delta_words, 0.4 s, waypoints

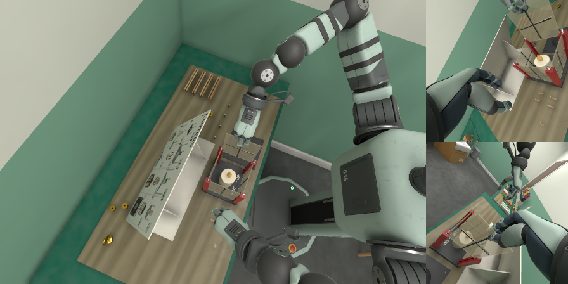R 142 580 247, 1 99 -12, -39 -11 -91, 0, tips 12 35 104, 20 44 105, 5 44 105, -9 36 47. L 88 590 16, -1 100 0, 68 0 -73, 39, tips 13 -14 104, 20 -66 105, 6 -66 105, -8 -34 55. Base. Camera 880, 8 92 38, 100 -8 0

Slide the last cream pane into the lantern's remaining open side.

R right 8 down 85 near 3 tipaway 1 tipleft 4t508541468i494475484m498478484r500500500 L right 0 open 1t500500500i500500500m500500500r500500500 B500500500
